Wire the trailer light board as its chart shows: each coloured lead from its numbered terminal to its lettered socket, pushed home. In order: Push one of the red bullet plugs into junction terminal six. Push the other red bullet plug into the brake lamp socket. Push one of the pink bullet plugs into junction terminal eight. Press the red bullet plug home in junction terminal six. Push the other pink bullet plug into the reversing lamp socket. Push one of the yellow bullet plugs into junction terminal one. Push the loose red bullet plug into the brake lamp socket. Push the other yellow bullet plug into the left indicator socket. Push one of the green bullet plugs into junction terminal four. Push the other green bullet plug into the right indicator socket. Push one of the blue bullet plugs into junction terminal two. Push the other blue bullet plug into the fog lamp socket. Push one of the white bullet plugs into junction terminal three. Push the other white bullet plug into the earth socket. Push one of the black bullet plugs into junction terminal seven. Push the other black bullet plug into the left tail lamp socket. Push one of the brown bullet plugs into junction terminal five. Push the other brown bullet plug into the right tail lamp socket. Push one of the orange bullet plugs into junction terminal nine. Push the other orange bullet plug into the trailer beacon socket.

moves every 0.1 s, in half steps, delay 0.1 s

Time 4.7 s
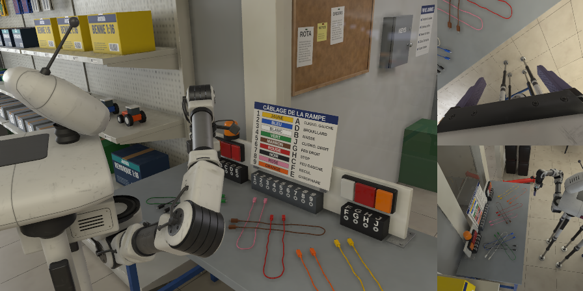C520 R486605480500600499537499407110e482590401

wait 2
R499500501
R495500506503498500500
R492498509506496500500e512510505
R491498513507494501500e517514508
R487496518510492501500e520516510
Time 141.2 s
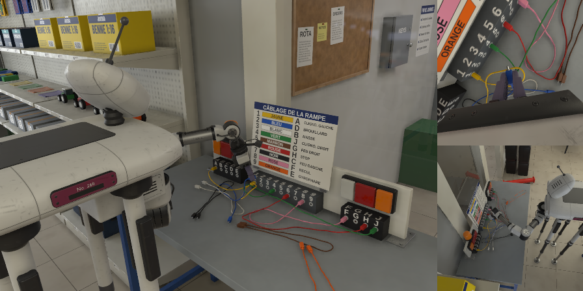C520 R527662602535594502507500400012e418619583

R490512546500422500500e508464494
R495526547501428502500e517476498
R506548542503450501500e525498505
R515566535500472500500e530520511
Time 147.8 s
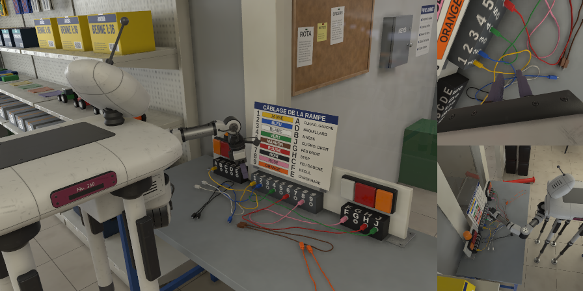C520 R519661604522597498489500401027e419617583

R466516446493604490500e481556503
R466518446491606491500e496552505
R465522444487606493500e510548506
R465524444486606494500e514542506
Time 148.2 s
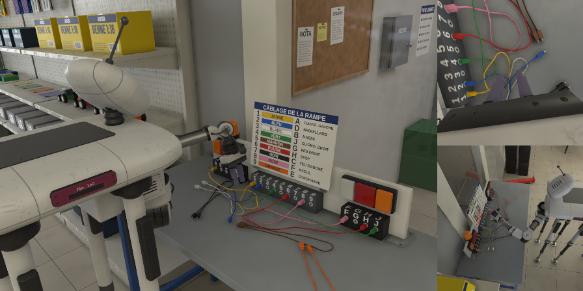C520 R512664593520595478426500433027e415628584

R465526444487608496500e523508506
R466524446487604497500e524462503
R469524453489588501500e518440500
R477516467492568502500e520444499
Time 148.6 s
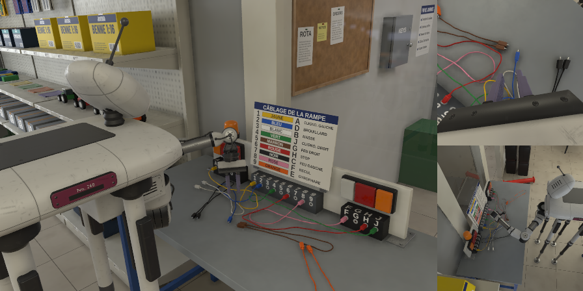C520 R505669582499592461400500501027e418630585

R486510482494540501500e518468500
R495504494
hold
hold
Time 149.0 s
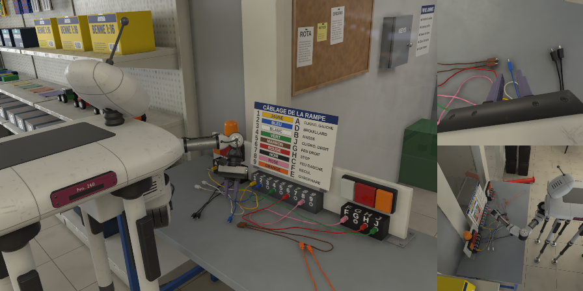C520 R502671577486590460406500533027e421623585

hold
hold
R497534490
R495566478e487532502
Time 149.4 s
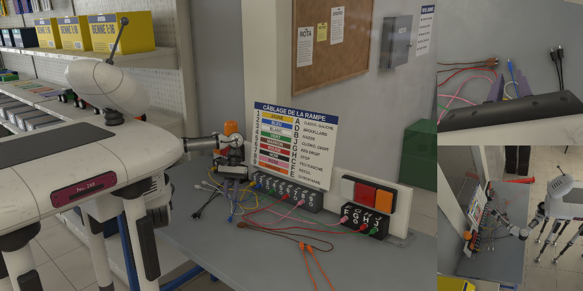C520 R502673577486591460406500533027e421624585

R494582471e487540502
R494576476e489536501
R496560484e491530500
R498542492
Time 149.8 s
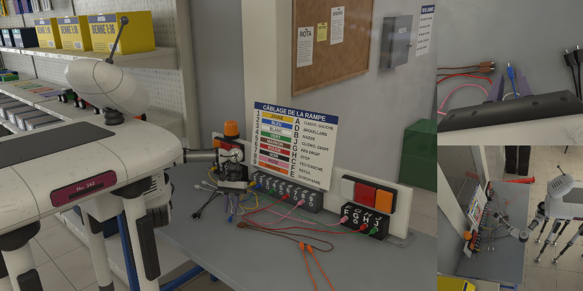C520 R501688572486590460406500533027e419630585

R498526496
R499516498
R500510500
R500504500
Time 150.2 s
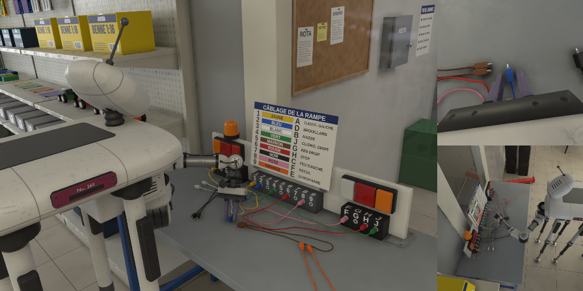C520 R501693571486590460405500533027e419633585

hold
R500502500500500500473
hold
hold
hold
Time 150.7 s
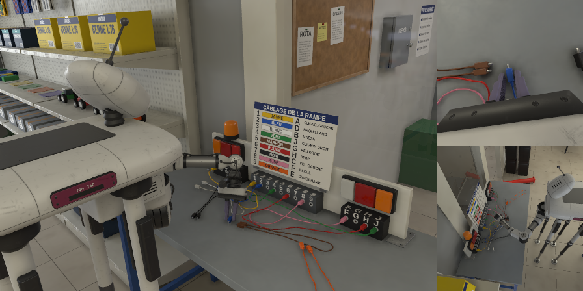C520 R501693571486591460405500533013e419634585

hold
hold
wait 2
R500468500
R498434501e496460497
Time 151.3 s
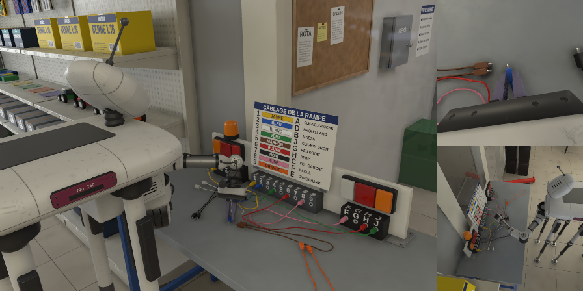C520 R501692571486590460405500533012e419634585

R499406507500494500500e495448496
R498402514500486500500e492448493
R495418538500462500500e474460489
R492442564500438500500e458468483
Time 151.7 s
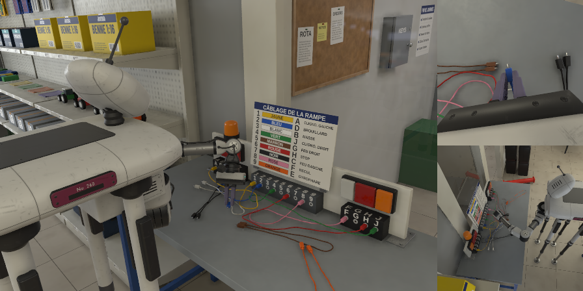C520 R500674573489591459404500526012e418625584

R490464581498420501500e450478481
R490474586500414500500e449482479
R490478590500410500500e448482477
R489478593500408500500e452482477
